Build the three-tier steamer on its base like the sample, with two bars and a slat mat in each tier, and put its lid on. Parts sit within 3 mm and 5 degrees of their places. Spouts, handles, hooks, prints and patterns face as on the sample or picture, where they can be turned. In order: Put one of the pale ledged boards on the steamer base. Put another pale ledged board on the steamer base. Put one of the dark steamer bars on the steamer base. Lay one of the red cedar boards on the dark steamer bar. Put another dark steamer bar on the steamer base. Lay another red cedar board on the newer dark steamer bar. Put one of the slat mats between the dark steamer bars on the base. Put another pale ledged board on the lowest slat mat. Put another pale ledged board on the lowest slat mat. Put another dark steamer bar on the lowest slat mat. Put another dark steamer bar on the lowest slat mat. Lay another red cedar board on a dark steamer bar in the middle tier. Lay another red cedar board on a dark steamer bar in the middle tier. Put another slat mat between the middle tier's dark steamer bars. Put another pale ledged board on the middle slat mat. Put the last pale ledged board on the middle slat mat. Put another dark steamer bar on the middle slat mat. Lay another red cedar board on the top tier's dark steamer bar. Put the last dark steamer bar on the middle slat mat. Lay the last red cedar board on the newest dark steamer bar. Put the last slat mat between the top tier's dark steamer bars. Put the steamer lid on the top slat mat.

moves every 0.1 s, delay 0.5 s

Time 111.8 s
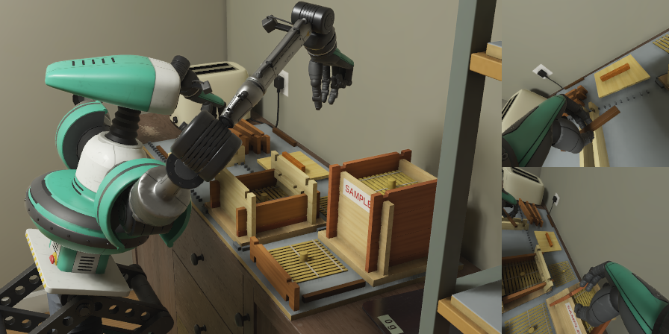C524 R536619594500600500549500587031t515524624i524570625m506569625r490540566l479539559e479614518 L473678698500600501423501437008t515465624i522442626m505443625r490460566l478461559e383652728

L518492464500520500500
L518492463499519499500
L518491463499519499500
L518492464499520500500
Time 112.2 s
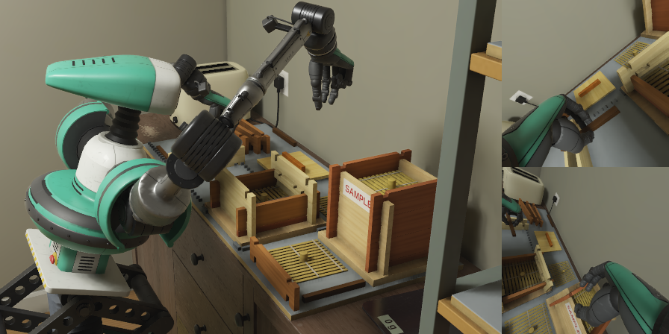C524 R536619594500600500549500587031t515524624i524570625m506569625r490540566l479539559e479614518 L480675682500600500408500461008t515465624i522442626m505443625r490460566l478461559e392646727

L518492464499520500500e527489490
L518492463499520499500
L518492463500520499500
L517493463500520500500
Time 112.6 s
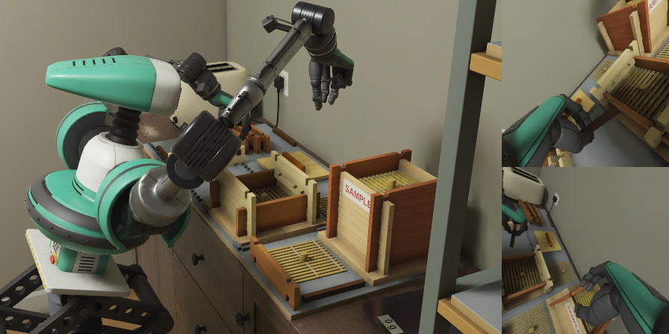C524 R536619594500600500549500587031t515524624i524570625m506569625r490540566l479539559e479614518 L487672669500600501401500485008t515465624i522442626m505443625r490460566l478461559e403639725

L518494464499519500500
L518494464499519499500e530496483
L518496463500520499500e530496481
L517498463500520500500
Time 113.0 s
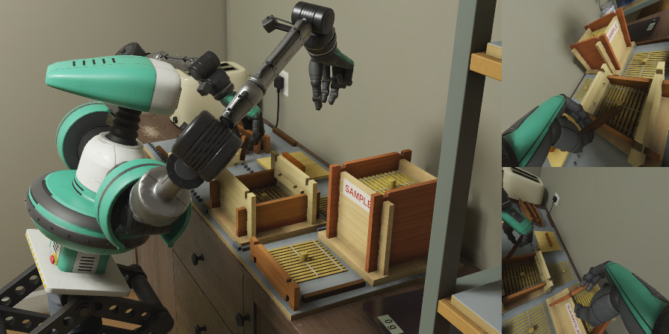C524 R536619594500600500549500587031t515524624i524570625m506569625r490540566l479539559e479614518 L496668651500600500402500518008t515465624i522442626m505443625r490460566l478461559e415635721

L517504465499519500500
L515510470499517500500
L509515482499512499500
L503516493500507499500
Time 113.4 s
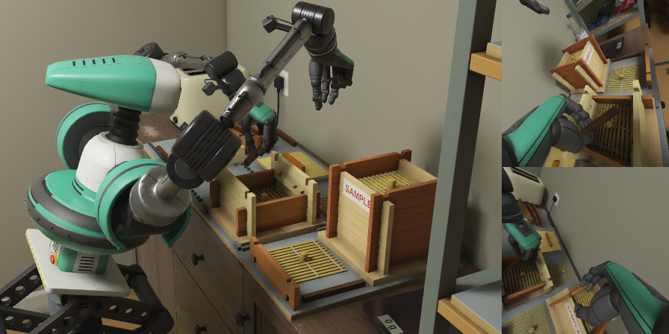C524 R536619594500600500549500587031t515524624i524570625m506569625r490540566l479539559e479614518 L503666636500600500411500545008t515465624i522442626m505443625r490460566l478461559e429633715

L500510499500503499500
hold
hold
hold
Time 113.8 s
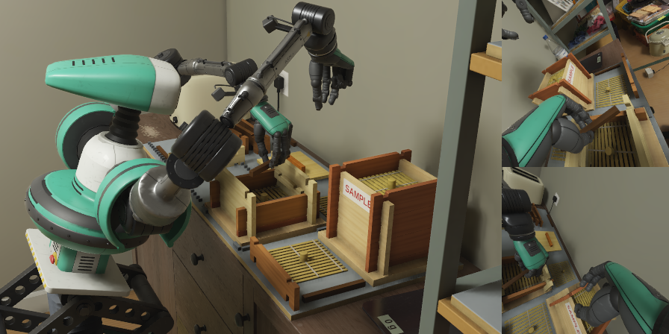C524 R536619594500600500549500587031t515524624i524570625m506569625r490540566l479539559e479614518 L510668622500600500426500567008t515465624i522442626m505443625r490460566l478461559e442635706

L499504501498501500500
L499507501497503499500
L499510500498506499500
L500510500500509499500e502507502
L500511500500513500500
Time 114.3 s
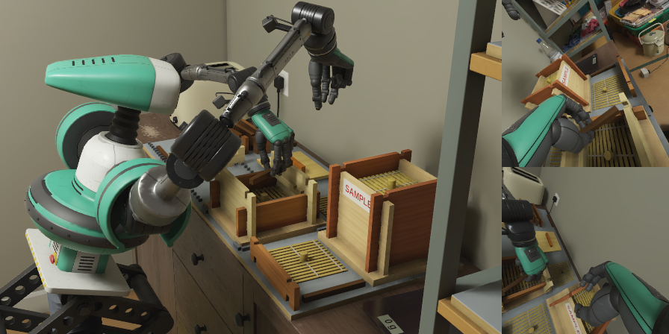C524 R536619594500600500549500587031t515524624i524570625m506569625r490540566l479539559e479614518 L511672621501600500429501570008t515465624i522442626m505443625r490460566l478461559e444638706

L500511500500516500500
L500511500500518500500
L500510500500517500500
L499509499500513500500
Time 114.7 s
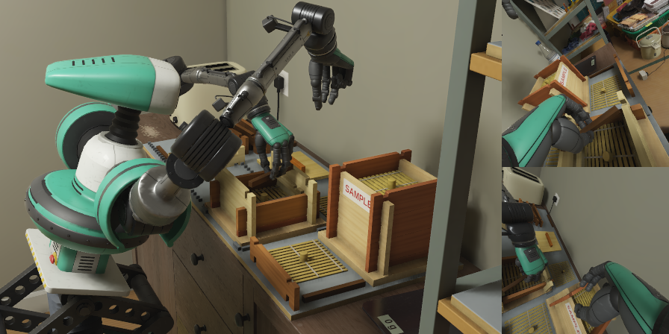C524 R536619594500600500549500587031t515524624i524570625m506569625r490540566l479539559e479614518 L510675621502600497432503573008t515465624i522442626m505443625r490460566l478461559e444641708

L499509500500507500500
L500509500500503500500
L500508500
L500506500
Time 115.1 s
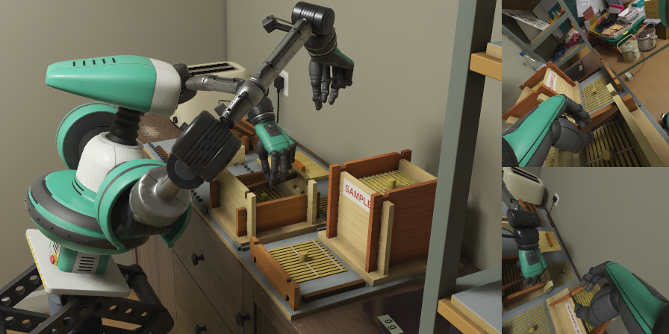C524 R536619594500600500549500587031t515524624i524570625m506569625r490540566l479539559e479614518 L510679622501600497449503586008t515465624i522442626m505443625r490460566l478461559e446647708

L500505500
hold
hold
hold
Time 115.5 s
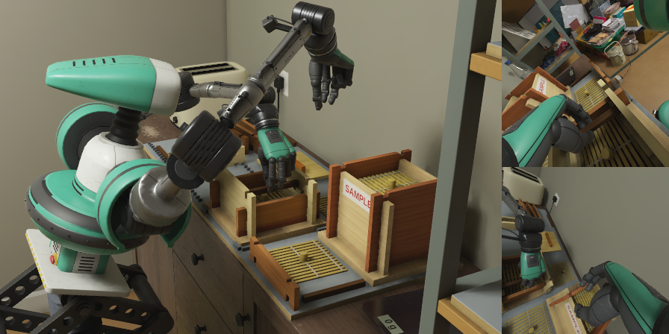C524 R536619594500600500549500587031t515524624i524570625m506569625r490540566l479539559e479614518 L510683621501600497461503592008t515465624i522442626m505443625r490460566l478461559e448651708

L499500500t500494498i500503499m500503499
L499499500t500501500i500501500m500501500e499496500
Li500499500m500499500
Lt500501500i500498500m500498500
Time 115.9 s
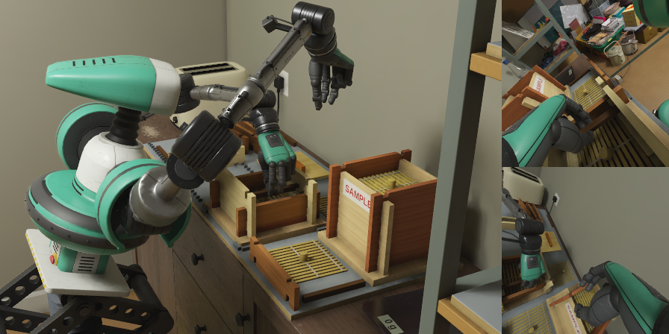C524 R536619594500600500549500587031t515524624i524570625m506569625r490540566l479539559e479614518 L510686621501600497461503592008t515465624i522442626m505443625r490460566l478461559e448652708

Lt500502500i500497500m500497500
Lt500503500i500497500m500497500
Lt500506500i500493500m500493500
L500495500t500504500
L500486500t500503500i501496500m501496500
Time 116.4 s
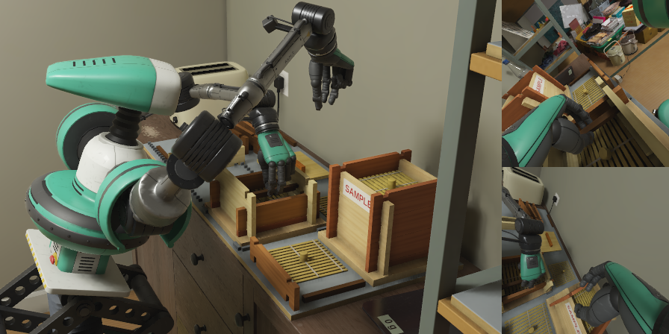C524 R536619594500600500549500587031t515524624i524570625m506569625r490540566l479539559e479614518 L510685621501600497461503592010t515467624i523441626m505442625r490460566l478461559e448651708

L500473502500499500500
L500461505499497500500
L501457516499493500500e490482503
L502463531499488499500e480483512
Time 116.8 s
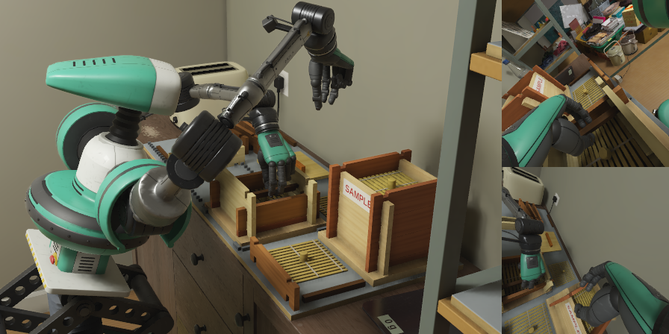C524 R536619594500600500549500587031t515524624i524570625m506569625r490540566l479539559e479614518 L510685621501600497461503592020t515471624i523436626m505437625r490460566l478461559e448651708

L503476544499485499500e474491519
L503491551498485499500e471500523
L504500553498485499500e471507523
L505507554499484499500e472510521
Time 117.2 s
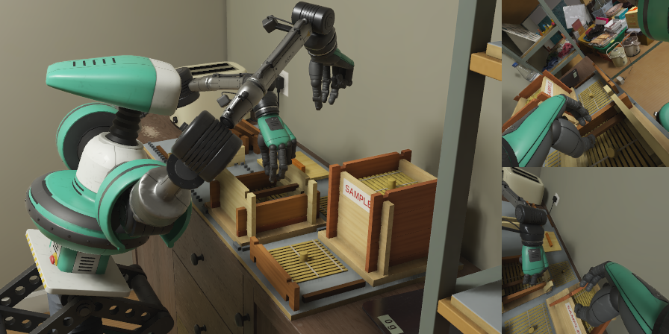C524 R536619594500600500549500587031t515524624i524570625m506569625r490540566l479539559e479614518 L510673623501600496458504591024t515472624i524434626m506434625r490460566l478461559e448648707

L505511553499484499500e471510519
L504513552499485498500
L504514552499485498500
L504514552499484499500
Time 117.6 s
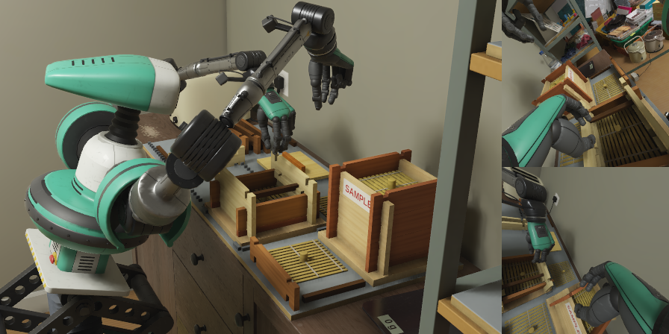C524 R536619594500600500549500587031t515524624i524570625m506569625r490540566l479539559e479614518 L512665642504600495440507580024t515473624i524434626m506434625r490460566l478461559e438644714

L505514552499484499500
L505514552500485498500e477506508
L504514552500485498500
L504513552500484498500
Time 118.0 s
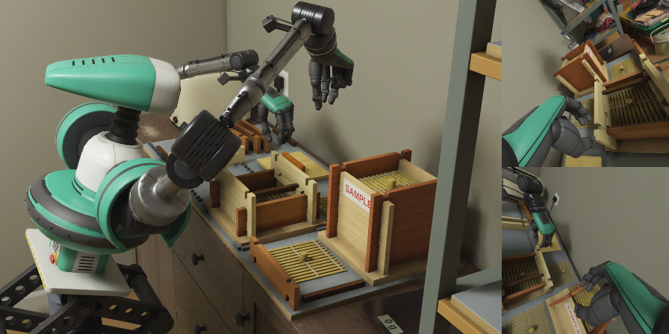C524 R536619594500600500549500587031t515524624i524570625m506569625r490540566l479539559e479614518 L514669664507600494424510564024t515473624i524434626m506434625r490460566l478461559e425648722

L504514551500484498500
L504514551500485498500
L505514552500485498500
L505513552500484498500
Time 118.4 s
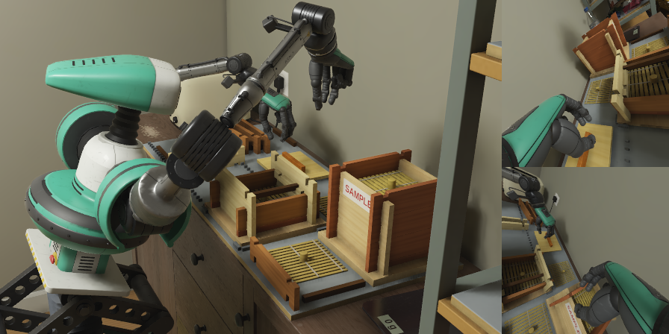C524 R536619594500600500549500587031t515524624i524570625m506569625r490540566l479539559e479614518 L516676686511599494412512545024t515473624i524434626m506434625r490460566l478461559e415653727

L504514551500484498500e492502501
L504514551500485498500
L504513551501485498500
L504515551501484498500
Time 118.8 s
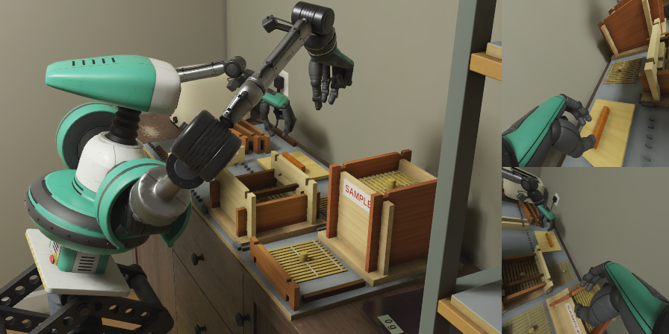C524 R536619594500600500549500587031t515524624i524570625m506569625r490540566l479539559e479614518 L518682708514599496404515524024t515473624i524434626m506434625r490460566l478461559e408657729

L505515551501484498500
L505516551501484498500
L505516549501485497500
L504517546501486498500e509502499
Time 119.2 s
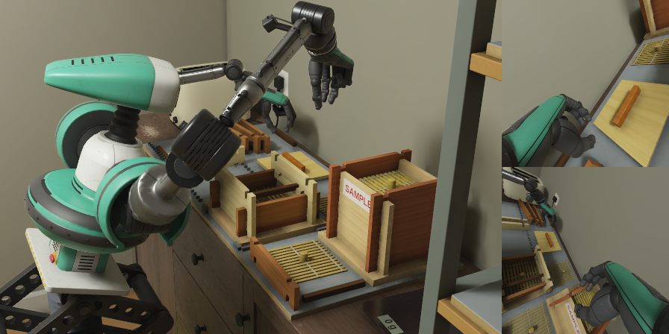C524 R536619594500600500549500587031t515524624i524570625m506569625r490540566l479539559e479613518 L520687730517598499402517502024t515473624i524434626m506434625r490460566l478461559e405658729

L503517536501488498500
L503515522501491499500
L502511510501495499500
hold
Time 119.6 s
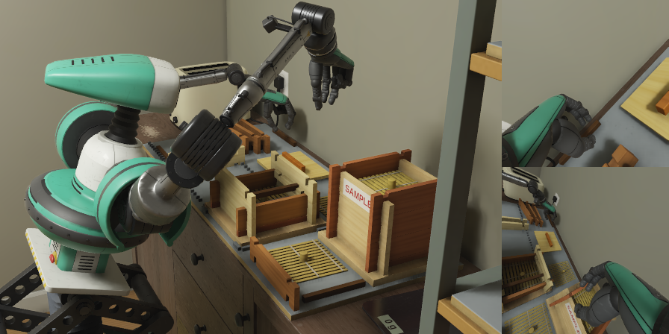C524 R536619594500600500549500587031t515524624i524570625m506569625r490540566l479539559e479613518 L522694752519598504404520480024t515473624i524434626m506434625r490460566l478461559e406661729

hold
hold
hold
L498504499500498500500
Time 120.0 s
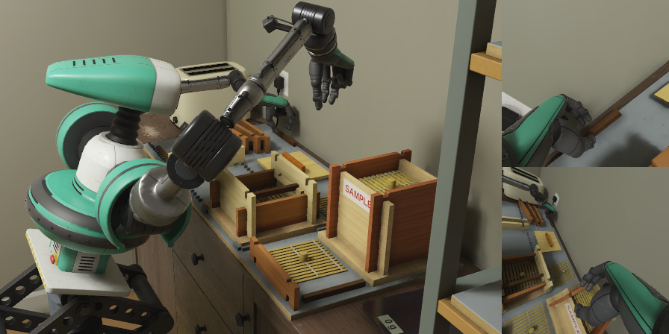C524 R536619594500600500549500587031t515524624i524570625m506569625r490540566l479539559e479614518 L523701765520598508409522466024t515473624i524434626m506434625r490460566l478461559e410662729

L497508498500496500500
L498510498500495500500
L499509499500495500500
hold
L499501499
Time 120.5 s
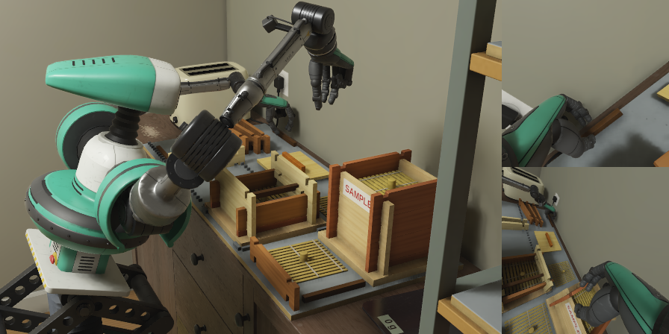C524 R536619594500600500549500587031t515524624i524570625m506569625r490540566l479539559e479614518 L523702765521597509409523465024t515473624i524434626m506434625r490460566l478461559e410663729

L494501497i500500499
L490501495
L488500494
L489500495i500501500
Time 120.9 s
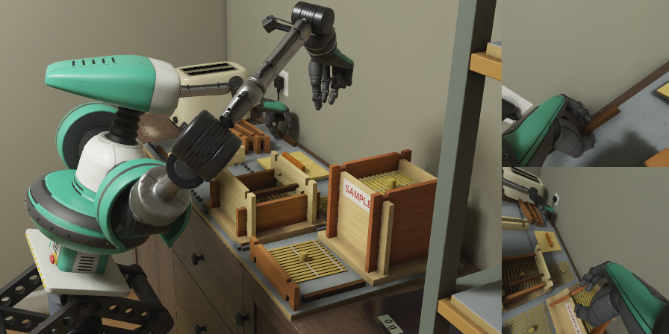C524 R536619594500600500549500587031t515524624i524570625m506569625r490540566l479539559e479614518 L522705765520597510411523460024t515473624i524434626m506434625r490460566l478461559e409663729

L493500497
L498499499
L501495500
L501491501
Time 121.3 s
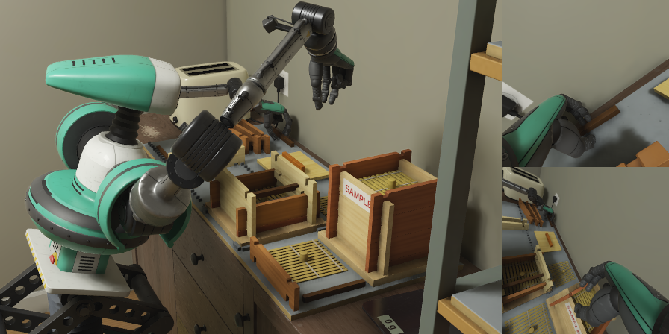C524 R536619594500600500549500587031t515524624i524570625m506569625r490540566l479539559e479614518 L520706764521597510412523459024t515473624i524433625m507433625r490460566l478461559e406663730

L501490501499500503500
L502491501497500506500
L506493502495500510500
L508496504494500512500e531489494
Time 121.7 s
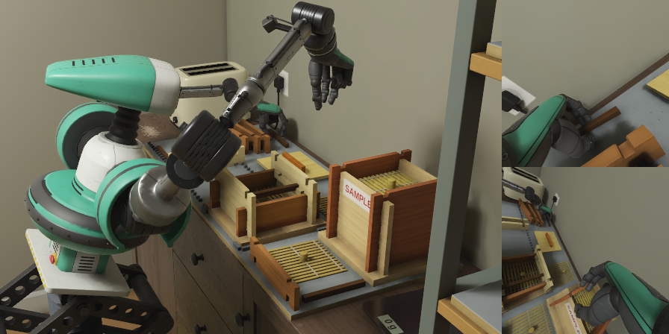C524 R536619594500600500549500587031t515524624i524570625m506569625r490540566l479539559e479614518 L517706762520597510412523459024t515473624i524434625m507433625r490460566l478461559e403664730

L506500502495500511500
L503501501497500508500
hold
L500500500
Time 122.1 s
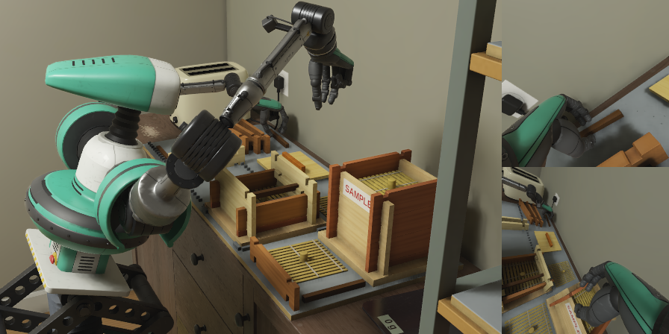C524 R536619594500600500549500587031t515524624i524570625m506569625r490540566l479539559e479614518 L518702763516598508411518458024t515473624i524434625m506434625r490460566l478461559e406662730

hold
hold
L500504500500502501500
L500507500500505501500
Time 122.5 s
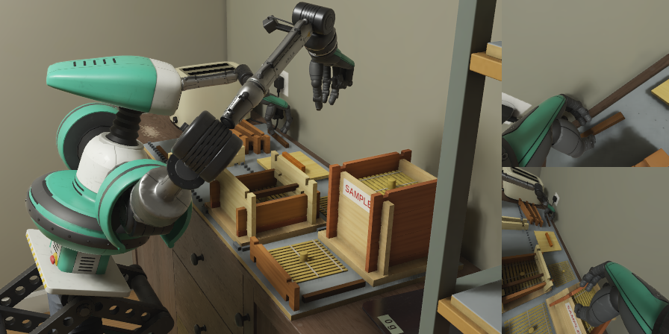C524 R536619594500600500549500587031t515524624i524570625m506569625r490540566l479539559e479614518 L520702763501600501409502458024t515473624i524434625m506434625r490460566l478461559e416659728

L500510500500505501500
L499510501
L499507500500501500500
hold
